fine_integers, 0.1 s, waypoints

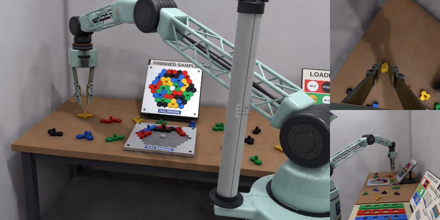R 690 839 82, 0 0 -100, 46 -89 0, 26. Base. Camera -827 306 609, 94 9 -34, 12 -99 5
69009,83905,8236,30490,7512,-68,2599,0,0,0

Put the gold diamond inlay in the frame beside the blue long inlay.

68887,83828,7922,30529,7613,-7,2600,38,-37,-1
